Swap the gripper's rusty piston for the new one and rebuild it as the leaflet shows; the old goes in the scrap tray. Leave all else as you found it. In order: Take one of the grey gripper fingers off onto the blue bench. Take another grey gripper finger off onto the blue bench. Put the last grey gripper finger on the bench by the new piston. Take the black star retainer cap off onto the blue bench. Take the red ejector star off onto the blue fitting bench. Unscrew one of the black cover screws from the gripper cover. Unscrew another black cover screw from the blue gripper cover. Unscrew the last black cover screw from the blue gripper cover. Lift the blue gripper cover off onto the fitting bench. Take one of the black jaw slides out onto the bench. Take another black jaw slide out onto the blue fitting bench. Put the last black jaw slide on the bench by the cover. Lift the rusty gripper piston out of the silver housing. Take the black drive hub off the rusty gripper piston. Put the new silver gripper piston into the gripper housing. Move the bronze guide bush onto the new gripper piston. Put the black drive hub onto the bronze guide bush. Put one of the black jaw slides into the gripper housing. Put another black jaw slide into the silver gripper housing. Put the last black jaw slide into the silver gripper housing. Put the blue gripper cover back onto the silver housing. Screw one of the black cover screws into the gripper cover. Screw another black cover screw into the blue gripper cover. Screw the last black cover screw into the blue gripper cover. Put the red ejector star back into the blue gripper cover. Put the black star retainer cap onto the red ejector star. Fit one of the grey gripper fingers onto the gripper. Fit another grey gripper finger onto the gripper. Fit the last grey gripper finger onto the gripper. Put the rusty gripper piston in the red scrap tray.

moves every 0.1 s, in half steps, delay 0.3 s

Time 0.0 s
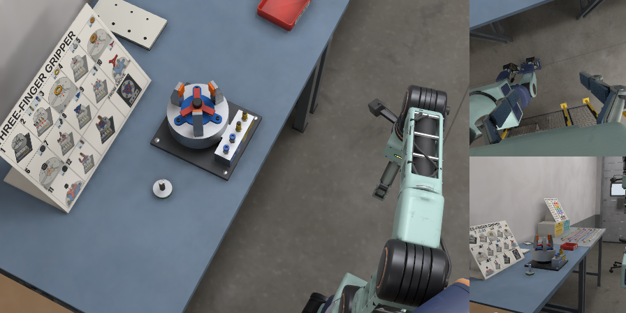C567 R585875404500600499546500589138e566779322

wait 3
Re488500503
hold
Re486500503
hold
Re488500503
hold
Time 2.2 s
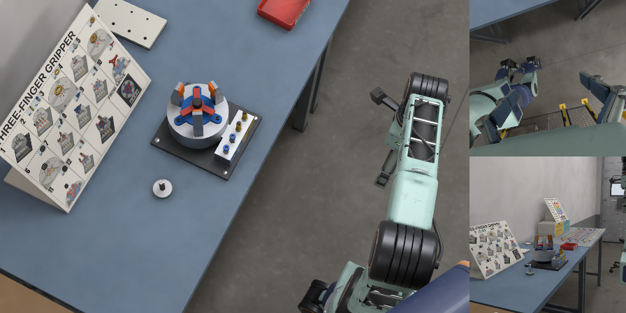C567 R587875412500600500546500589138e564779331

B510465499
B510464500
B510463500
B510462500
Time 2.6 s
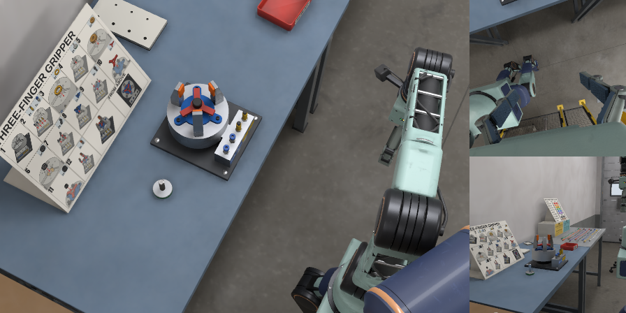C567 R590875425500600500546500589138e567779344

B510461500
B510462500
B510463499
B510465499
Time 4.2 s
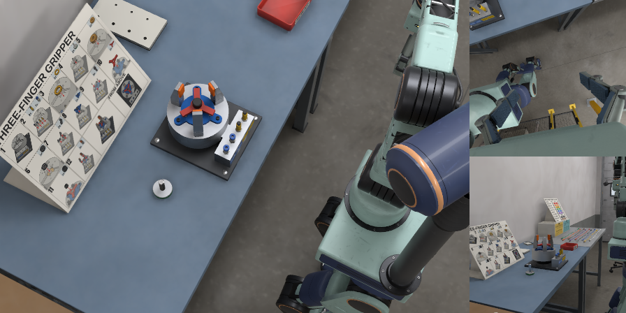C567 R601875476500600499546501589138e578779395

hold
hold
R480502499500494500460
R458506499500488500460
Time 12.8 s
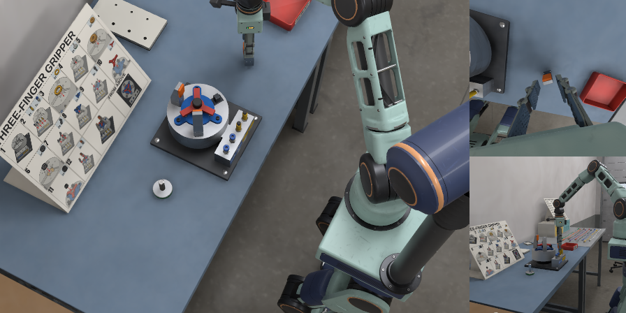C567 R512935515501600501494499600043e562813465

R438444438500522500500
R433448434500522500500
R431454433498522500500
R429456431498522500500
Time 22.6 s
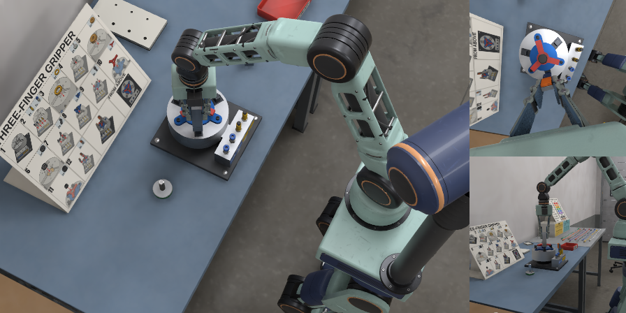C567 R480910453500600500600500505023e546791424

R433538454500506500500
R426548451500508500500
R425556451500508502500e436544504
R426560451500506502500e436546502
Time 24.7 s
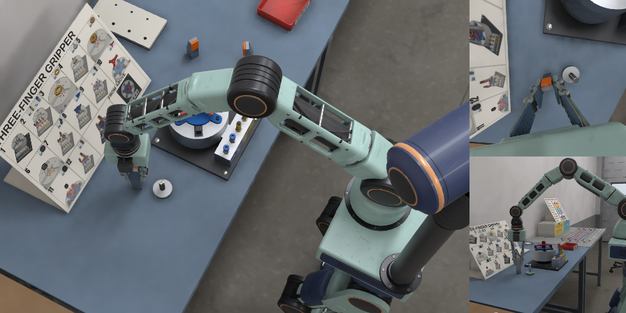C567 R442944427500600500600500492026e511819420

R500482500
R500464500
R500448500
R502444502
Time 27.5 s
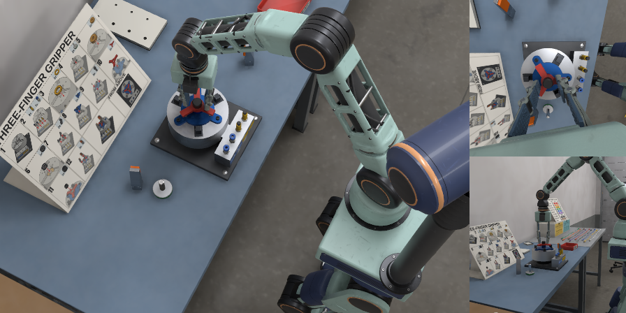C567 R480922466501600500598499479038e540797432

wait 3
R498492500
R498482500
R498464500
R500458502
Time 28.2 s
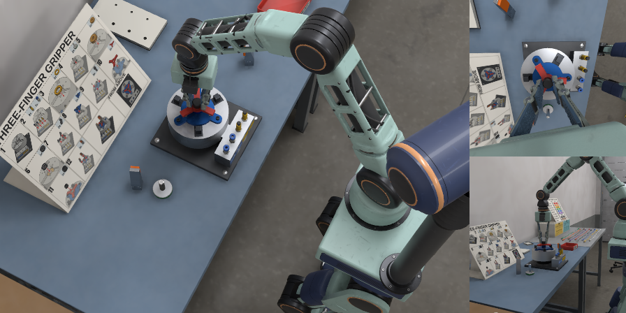C567 R480922466501600500598499479023e540797432

R499464510
R494476522500502500500
R483496545500504500500
R474516564498504500500
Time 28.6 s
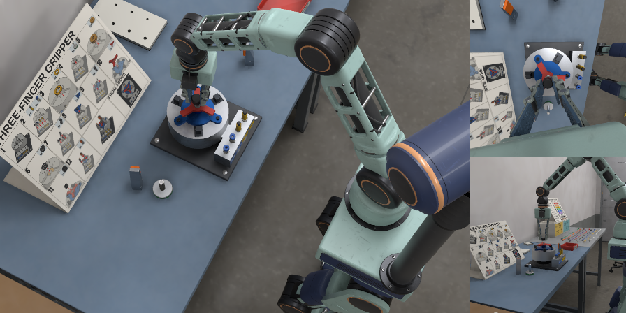C567 R480916466500600500598500479023e542795430

R469534578500504500500
R470542582500506500500
R470550582502506502500e466564558
R469556580502506502500
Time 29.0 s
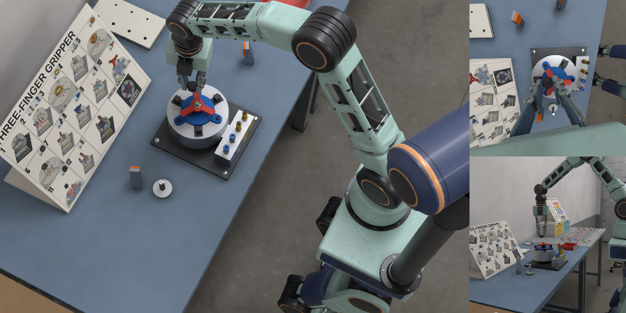C567 R476914475501600499597499477023e540799435

R469560578502506502500
R471566574502506502500
R474572566502506502500
R476578560502506502500
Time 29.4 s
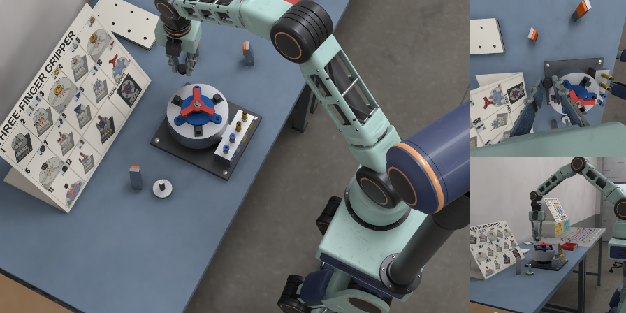C567 R470925493501600499596499473023e531813447

R481582545502504502500
R488580529502504502500
R495564514
R496544504502502502500
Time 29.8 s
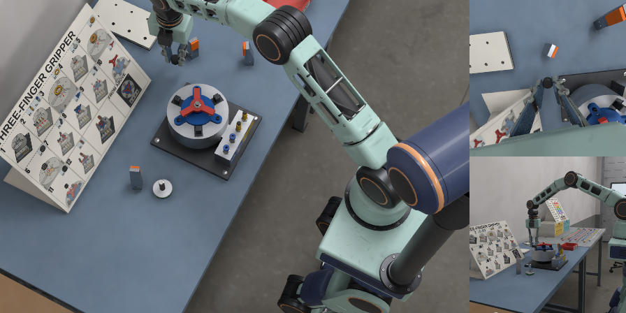C567 R464940507501600499595498469023e524832456

R498526500
R500518498
hold
hold
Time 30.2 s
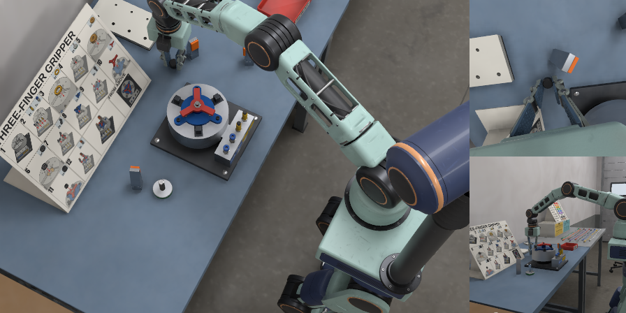C567 R462954511501600499594499467023e521844459

R500504500500500500517
hold
hold
hold
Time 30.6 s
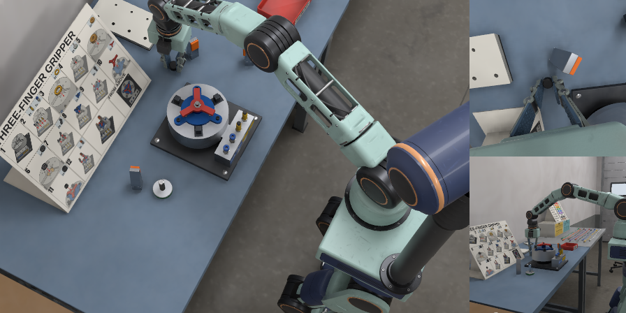C567 R462956511500600500594500467023e521845459

R502498498
R500484498
R500464500
R500440500500502500500
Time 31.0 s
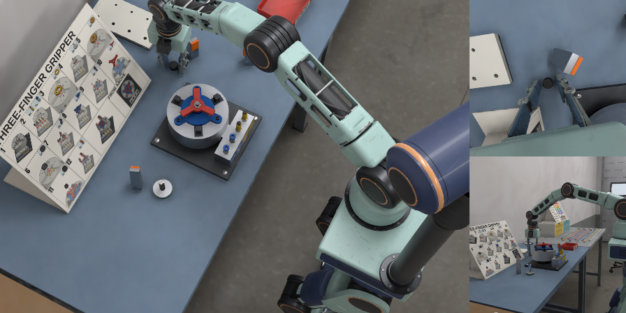C567 R462956511500600500594500467040e521845460

R502424496500504498539
R507414481
R516416463498504500500
R524422446498506500500e534412468
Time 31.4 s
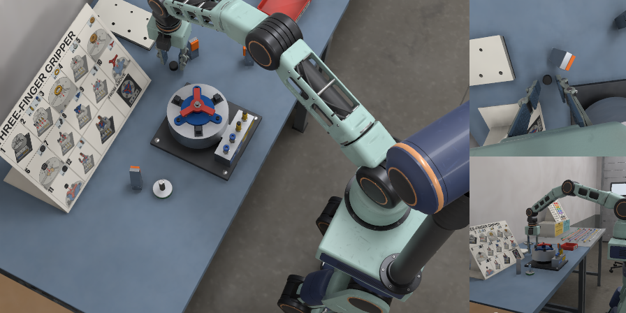C567 R463949511500600500594500466040e522840458

R530432436500506500500
R531440426500506498500
R533448422498504498500
R537454419498504498500
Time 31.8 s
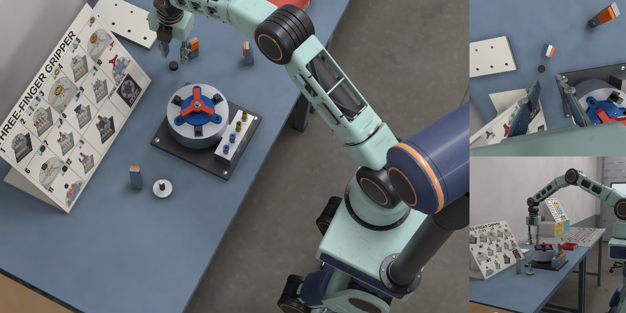C567 R466931504500600500593500463040e527824453

R538460417498506498500
R538470413498506498500
R536480413498506498500
R533496424
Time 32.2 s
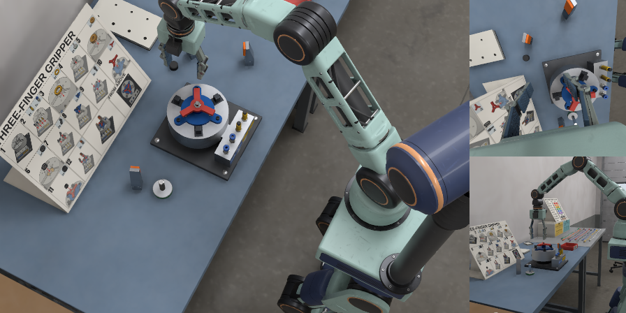C567 R473919488500600500591500460079e535806441

R526512442498502498500
R516532463498502498500
R505544484
R502542496
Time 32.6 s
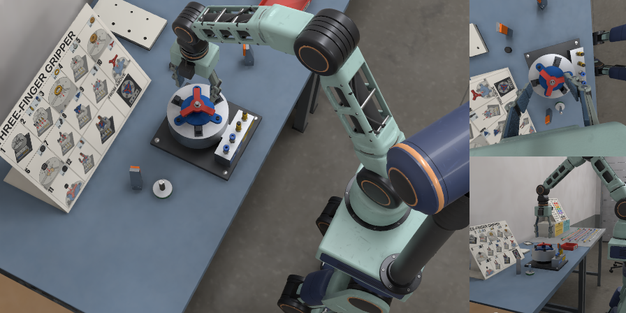C567 R481915470500600500590500456079e542795430

R500530500500502500500
R500516500
hold
hold
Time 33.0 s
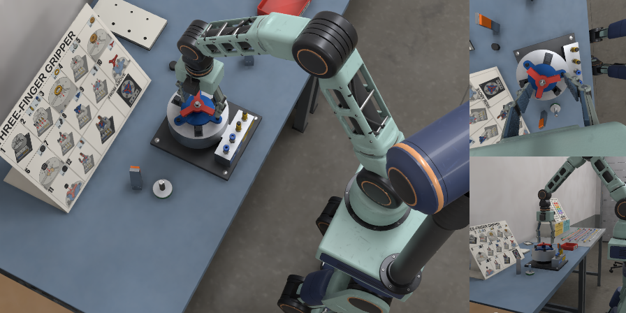C567 R483922465501600500589499455079e541796429

R500500500500498500460
R500500500500498500460
R500500500500500500460
R500500500500500500460
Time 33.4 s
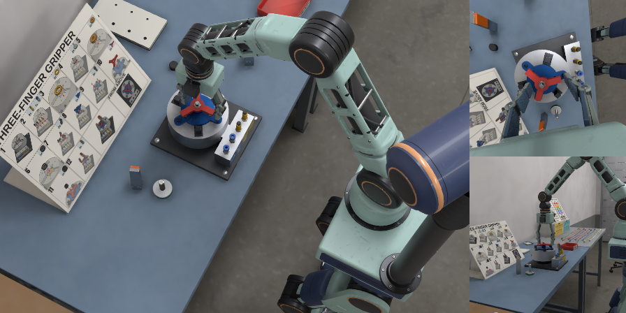C567 R483925465501600500589499454079e540797430

R500500500500500500490
R500500500500500500490
R500500500500500500490
hold
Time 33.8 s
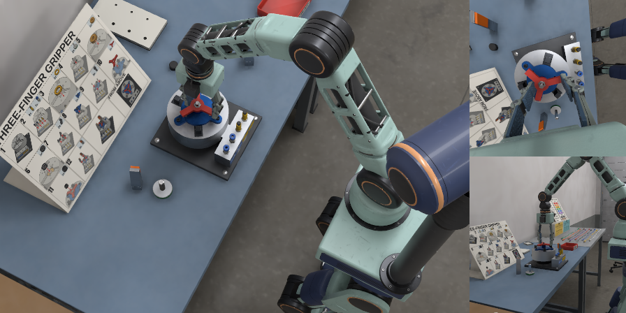C567 R483925465501600500589499455062e540797430

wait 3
R500480500
R500460502
R502446504
R511448507e530482494
R529464520
R553486537
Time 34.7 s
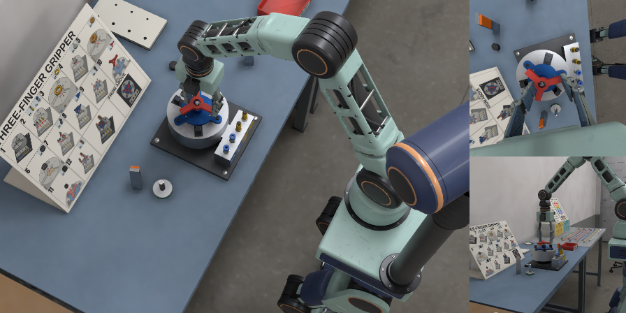C567 R483920465501600500589499455062e541795429

R569510547
R578526555
R582540557
R578550555
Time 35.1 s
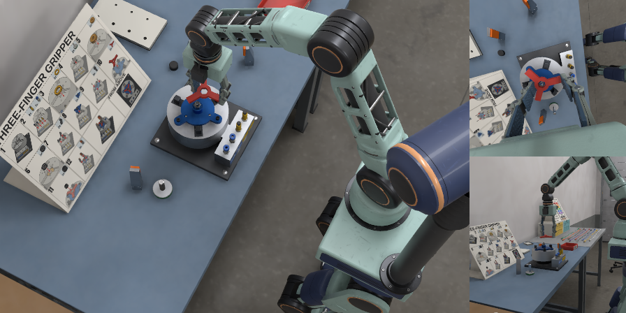C567 R489913469501600500589499455062e548792428

R572558551
R570566549
R563576544
R553584537
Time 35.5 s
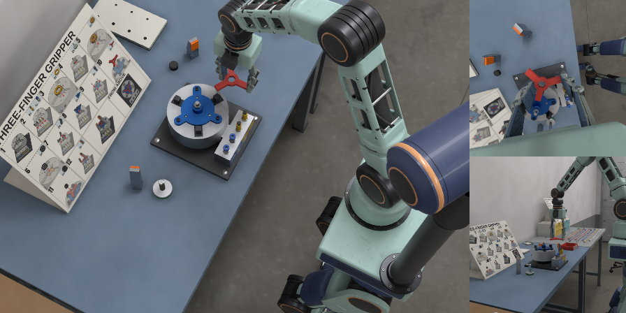C567 R506921481500600499589499455062e552792434

R534590524
R517592511
R504576504
R500558500
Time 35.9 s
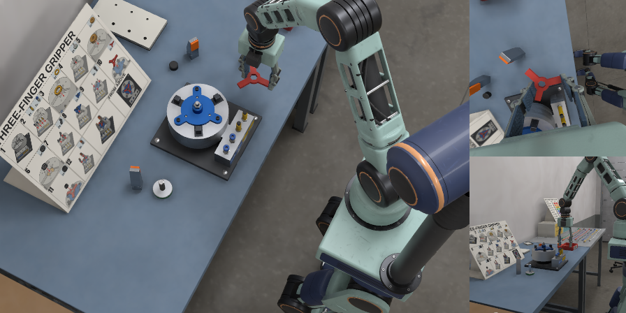C567 R520937490501600499589499455062e552799445

R500536500
R500520500
R498508500
hold
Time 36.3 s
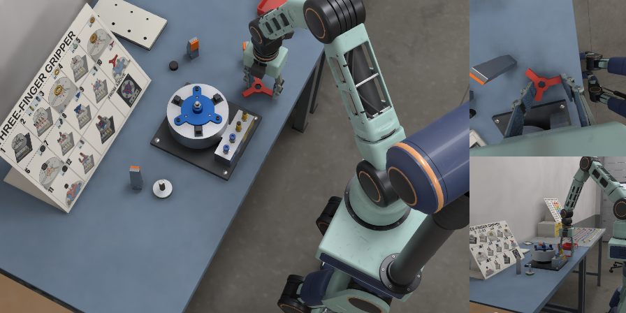C567 R522954492501600499589499455062e547808454

hold
R500500500
hold
hold
hold
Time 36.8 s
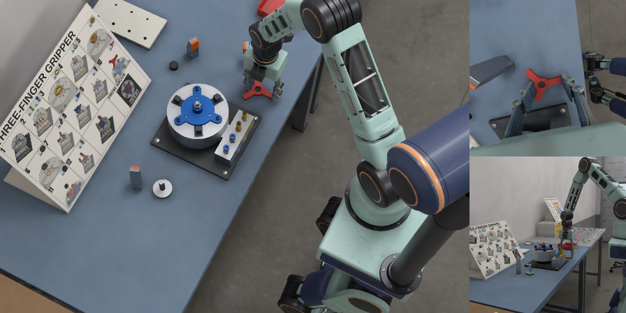C567 R522956492501600500589499455062e546810455

R500502500500500500517
hold
hold
hold
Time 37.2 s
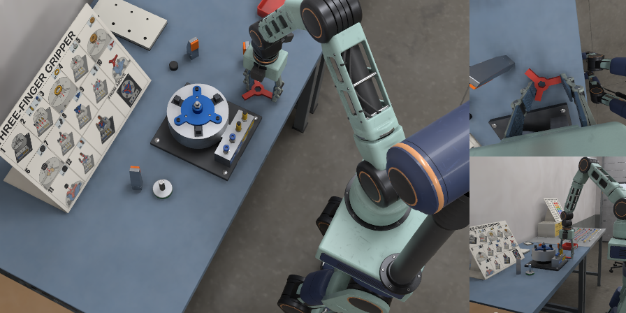C567 R522956492501600500589499455062e546810455

R500492500
R498476498500504500500
R494454496500510502500
R481434493500520500500
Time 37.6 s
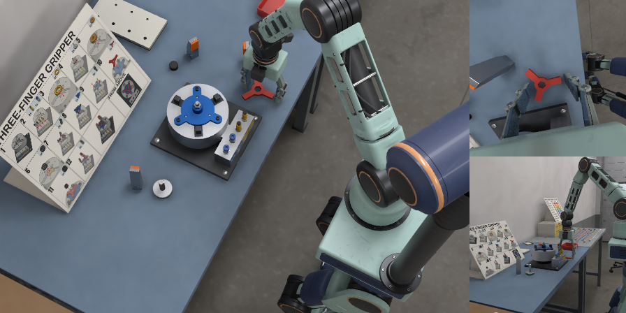C567 R522956492501600500589499455079e546810455

R465424490500530500460
R445426486500536500460
R433434483498538500460
R425442481498538500460
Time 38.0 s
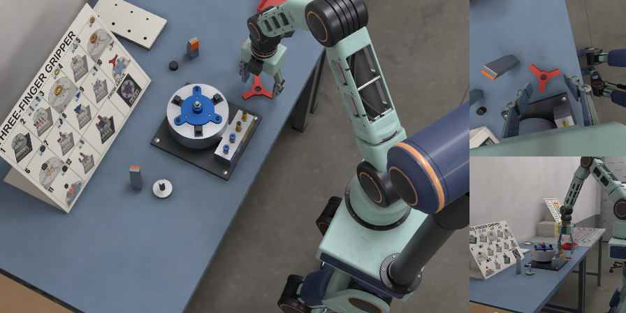C567 R519945491500600500584500446079e548804450

R418448479500538498463
R414458476500538498500
R412466476500536500500
R412476478500536500500
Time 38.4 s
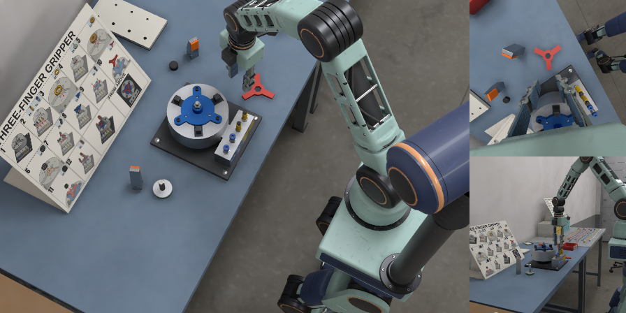C567 R504931487500600500565500424033e544799439

R422490479500532500500
R441506484500526500500
R463520490500518502500
R484526497500508502500
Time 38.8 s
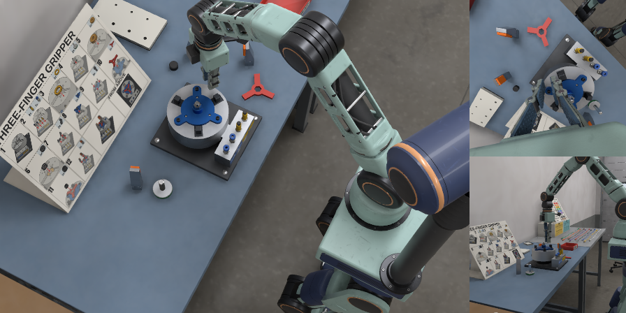C567 R486924482501600500542499409017e535800432

R496524498500516502500
R500514498500550500500e492506499
R500504500500566500500e491502491
R500502502500542500500
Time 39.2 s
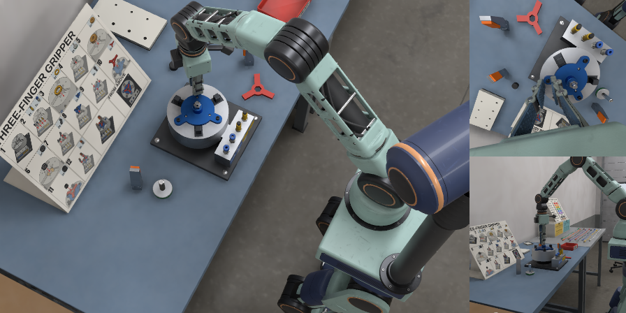C567 R479928481501600500531500405017e529804431

R500502500500514500500
hold
hold
R500502500500498500492
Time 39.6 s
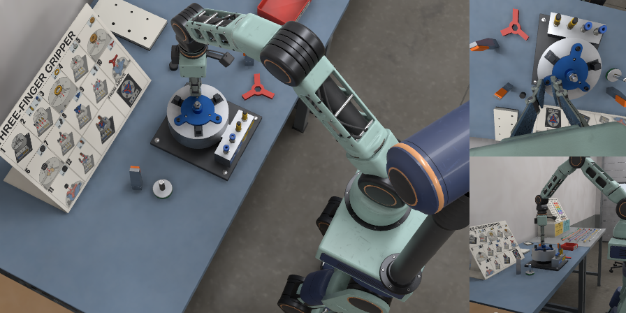C567 R479929480501600500497500400017e527805430

R500502500500498500492
R500502500500498500483
hold
R500500500500500500500
hold
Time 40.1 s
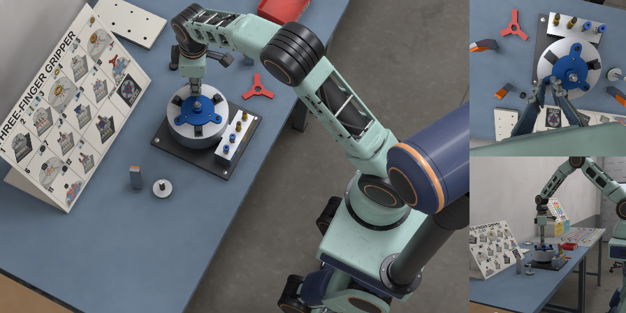C567 R479929480501600500497500400011e527805430

R500500500500484500500
R500500500500442500500
R502500500500406500500
R502500500500394500500
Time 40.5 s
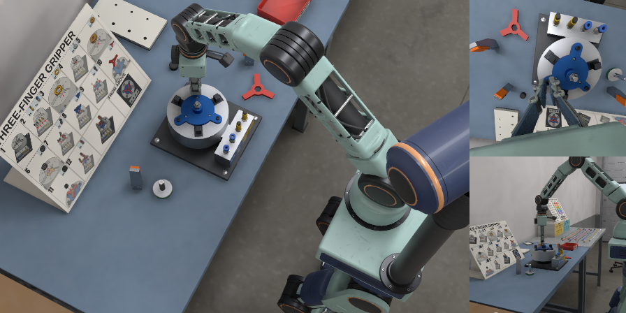C567 R479930480501600500497500400009e527805430

R502500502500394500500
R500500502498392500500
R500500502498392500500
R500500504500392502500e526500532
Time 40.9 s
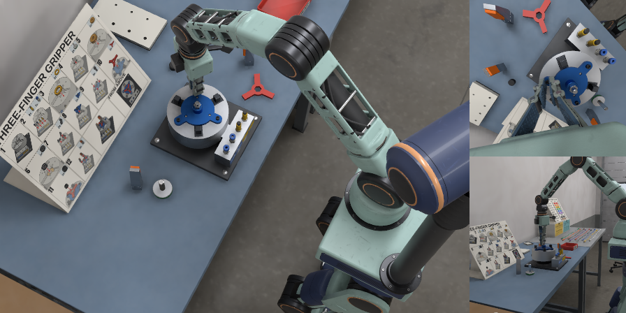C567 R479930480501600500553500415009e530805434

R500500504500392502500
R498500504500392502500
R498500504500392500500
R498500504500394500500
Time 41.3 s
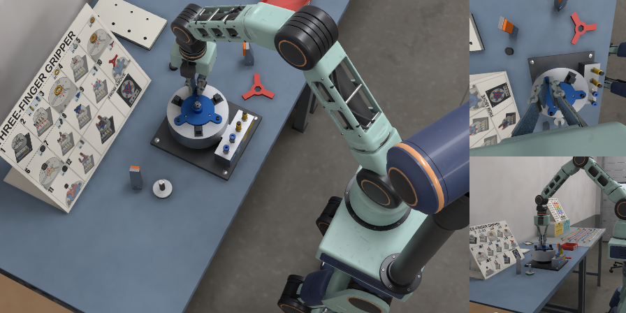C567 R479930480501600500598499480009e535805439

R496500504500394502500
R496500504500392502500e526510532
R496500502500392502500
R496500502500392502500
